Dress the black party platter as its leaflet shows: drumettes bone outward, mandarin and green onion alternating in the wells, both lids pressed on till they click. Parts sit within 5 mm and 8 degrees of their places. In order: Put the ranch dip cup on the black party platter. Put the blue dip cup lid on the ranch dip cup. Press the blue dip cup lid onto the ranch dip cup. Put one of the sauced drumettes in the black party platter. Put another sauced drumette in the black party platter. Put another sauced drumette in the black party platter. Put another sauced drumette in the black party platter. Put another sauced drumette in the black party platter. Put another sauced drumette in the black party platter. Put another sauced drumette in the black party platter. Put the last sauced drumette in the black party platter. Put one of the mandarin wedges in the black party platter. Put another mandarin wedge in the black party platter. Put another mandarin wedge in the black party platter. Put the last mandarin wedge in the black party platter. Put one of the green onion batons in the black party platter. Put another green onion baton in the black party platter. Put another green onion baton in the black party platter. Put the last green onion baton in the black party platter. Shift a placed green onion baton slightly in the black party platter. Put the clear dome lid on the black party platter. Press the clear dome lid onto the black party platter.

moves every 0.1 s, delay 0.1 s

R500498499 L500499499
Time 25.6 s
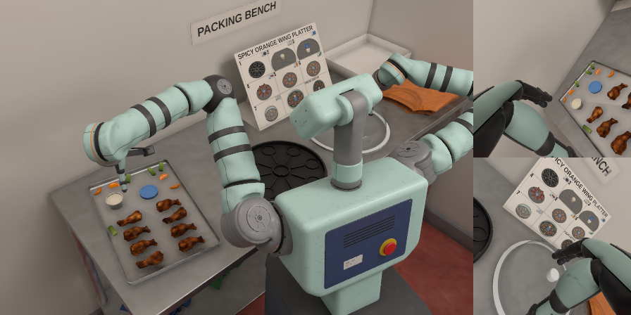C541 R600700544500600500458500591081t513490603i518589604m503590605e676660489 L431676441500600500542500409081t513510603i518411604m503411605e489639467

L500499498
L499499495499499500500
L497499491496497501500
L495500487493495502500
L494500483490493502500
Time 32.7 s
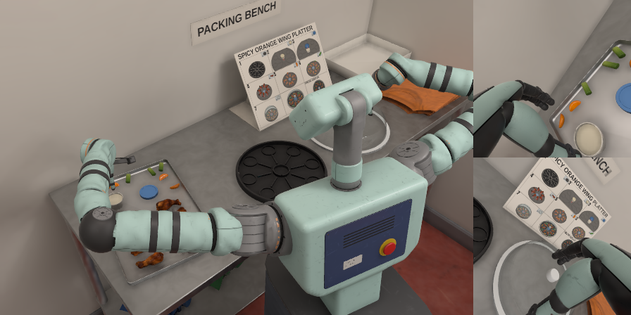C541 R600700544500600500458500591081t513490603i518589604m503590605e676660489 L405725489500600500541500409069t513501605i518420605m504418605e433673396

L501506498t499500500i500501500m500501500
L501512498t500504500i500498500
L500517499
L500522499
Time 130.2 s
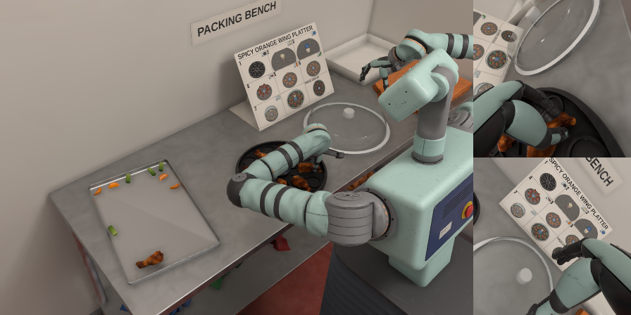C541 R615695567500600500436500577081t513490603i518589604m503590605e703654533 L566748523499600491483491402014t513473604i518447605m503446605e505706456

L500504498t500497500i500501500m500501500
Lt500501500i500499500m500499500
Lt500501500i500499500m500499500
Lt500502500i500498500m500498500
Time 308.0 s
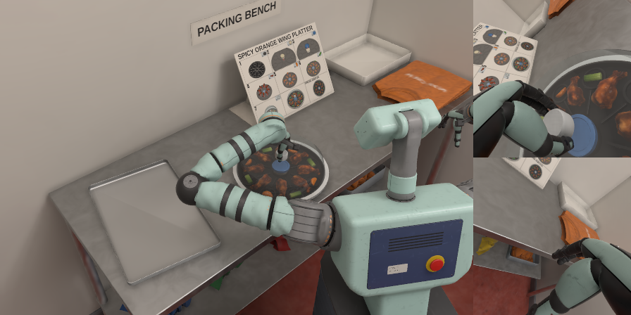C541 R671720530500600500485500599081t513490603i518589604m503590605e716664445 L538734524500600500465500406037t512486604i518436605m503436605e471708459

Lt500508500i500492500m500493500
Lt500505500i500495500m501495500
Lm501498500
L500497499t500501500i500499500m501498500
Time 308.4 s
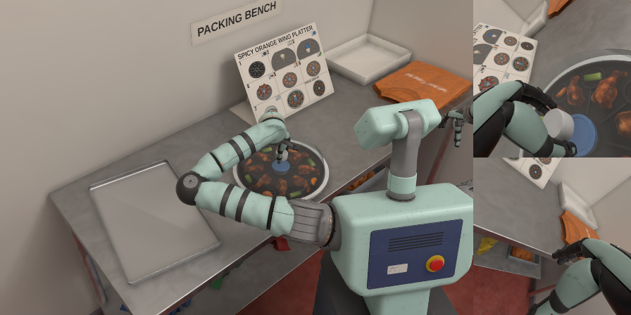C541 R671720530500600500485500599081t513490603i518589604m503590605e716664446 L538734524500600500465500406050t512492604i518429605m503429605e471708459

L500493499t501504500i500496500m500496500
L500488498
L500479498
L501470495t500501500
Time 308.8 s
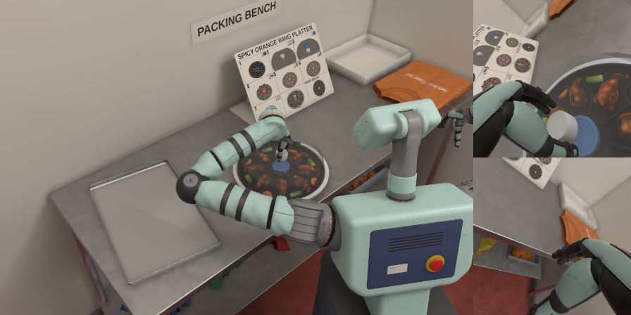C541 R671720530500600500485500599081t513490603i518589604m503590605e716664445 L538732524500600500465500406056t513495605i518426605m504426605e471706459

L501465486
L502464474
L503467459
L504473449
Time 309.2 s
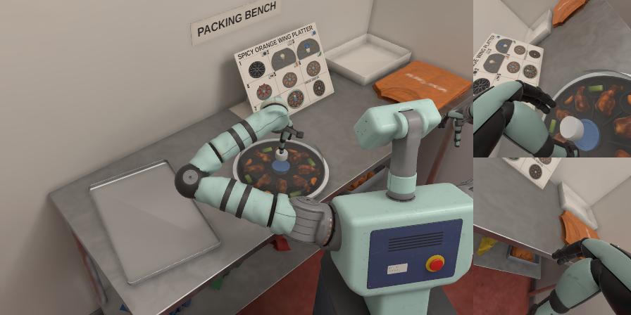C541 R671720530500600500485500599081t513490603i518589604m503590605e716664445 L538718518500600500465500406058t513496604i518425605m503425605e472698456

L504483448
L503492453499500500500
L502497466
L502499480
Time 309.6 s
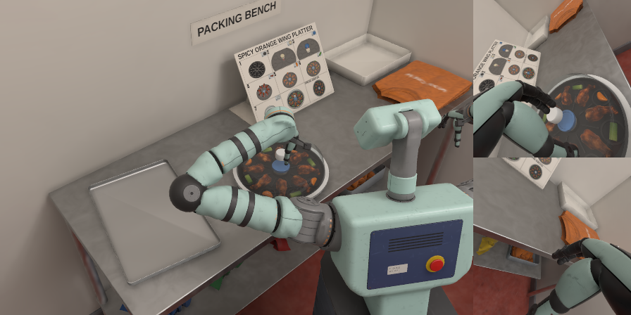C541 R671720530500600500485500599081t513490603i518589604m503590605e716664446 L540710495499600501465501406058t513496604i518425605m503425605e472685433

L501499491
hold
hold
hold
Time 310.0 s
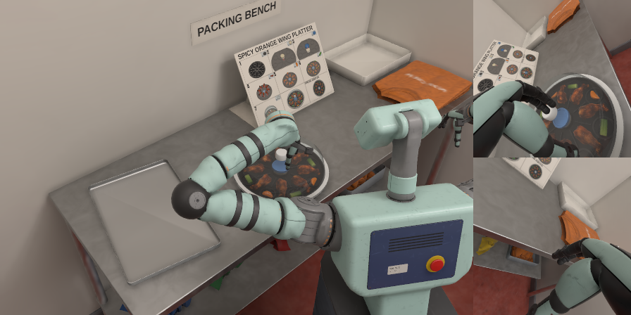C541 R671720530500600499485500599081t513490603i518589604m503590605e716664446 L540710492500600500465500406058t513496604i518425605m503425605e475681424

L500499498
hold
hold
hold
